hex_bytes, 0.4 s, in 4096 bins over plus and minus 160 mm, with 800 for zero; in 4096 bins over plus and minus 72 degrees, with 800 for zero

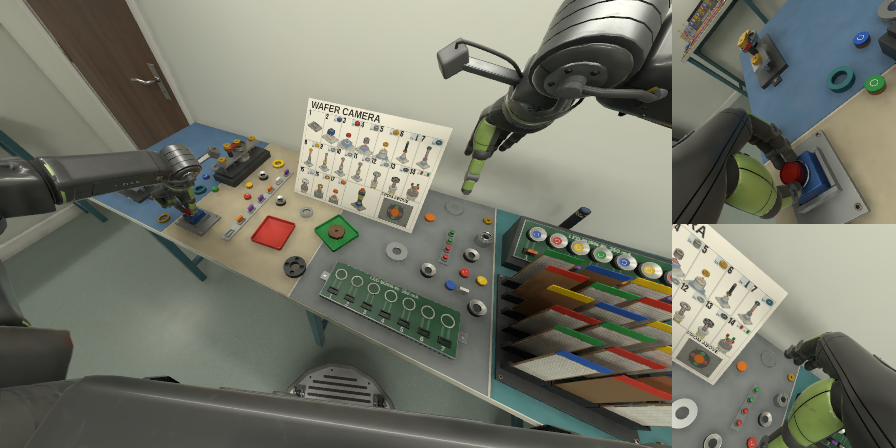R 238 242 329, 0 100 0, 42 0 91, 96, tips 15 -12 123, 21 106 124, 4 106 125, -13 107 122, -28 104 102. L -440 487 460, -6 100 -7, 90 3 -44, 19, tips 14 -28 125, 23 -63 125, 6 -63 125, -10 -43 56, -22 -42 51. Base. Head 6 50. Camera 548, 0 77 64, 100 0 0

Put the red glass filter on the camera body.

7FB8028018008008000008008008008008008008008008008008008008008008007F37FF82380487D7FBF4C80C7FB7F8800800800800800800800800800800800800800800800800800
